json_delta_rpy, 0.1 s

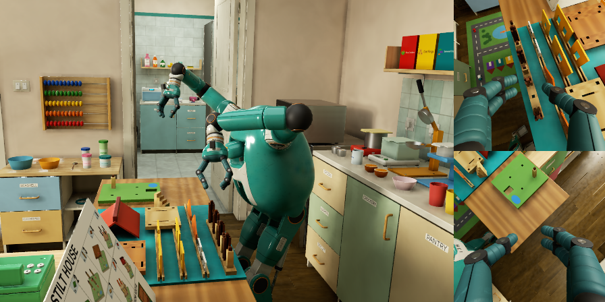R 389 -288 322, 32 27 -91, 59 -81 -3, 38, tips 0 -28 145, 12 27 147, -12 27 146. L 415 434 178, 21 54 -81, 86 -50 -11, 40, tips 0 29 144, 12 -28 146, -12 -28 146. Base. Camera 897 1650 578, -39 -90 -21, -92 39 3

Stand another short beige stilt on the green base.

{"right": {"position": {"x": -5.4, "y": -3.3, "z": -3.5}, "rotation": {"roll": -0.2, "pitch": 0.1, "yaw": -0.8}}, "left": {"position": {"x": 1.7, "y": 12.0, "z": -13.3}, "rotation": {"roll": 1.2, "pitch": -1.5, "yaw": 3.2}, "grip": 0.38}}
